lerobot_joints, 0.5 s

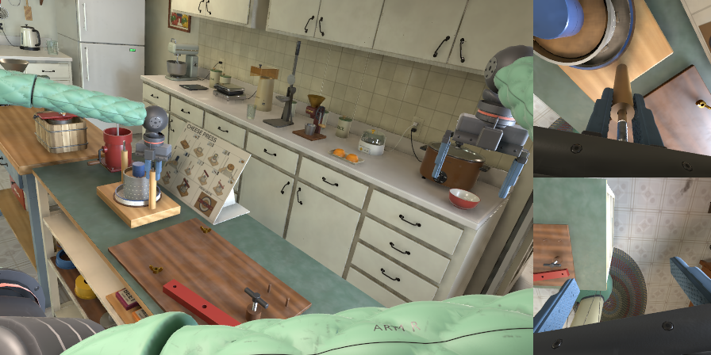R joints 140 63 -123 87 110 -103 21, 740 -573 514, 0 0 -100, 0 -100 0, 110. L joints 104 51 -111 94 98 -79 65, 838 343 174, 0 0 -100, 40 -92 0, 23. Torso joints 705. Base. Camera -30 -499 749, 83 38 -41, 48 -87 15
{"right_j1.pos": 139.7, "right_j2.pos": 62.7, "right_j3.pos": -122.6, "right_j4.pos": 87.4, "right_j5.pos": 110.1, "right_j6.pos": -103.4, "right_j7.pos": 20.7, "right_grip.pos": 100, "left_j1.pos": 104.1, "left_j2.pos": 50.6, "left_j3.pos": -111.4, "left_j4.pos": 94.0, "left_j5.pos": 97.9, "left_j6.pos": -78.7, "left_j7.pos": 64.7, "left_grip.pos": 21, "t1.pos": 704.8, "forward.pos": 0.0, "left.pos": 0.0, "turn_left.pos": 0.0}

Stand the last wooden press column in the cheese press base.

{"right_j1.pos": 139.6, "right_j2.pos": 62.6, "right_j3.pos": -122.6, "right_j4.pos": 87.3, "right_j5.pos": 110.1, "right_j6.pos": -103.4, "right_j7.pos": 20.7, "right_grip.pos": 100, "left_j1.pos": 103.7, "left_j2.pos": 50.5, "left_j3.pos": -111.3, "left_j4.pos": 93.8, "left_j5.pos": 97.7, "left_j6.pos": -78.5, "left_j7.pos": 64.6, "left_grip.pos": 0, "t1.pos": 704.6, "forward.pos": 0.1, "left.pos": -0.1, "turn_left.pos": 0.0}
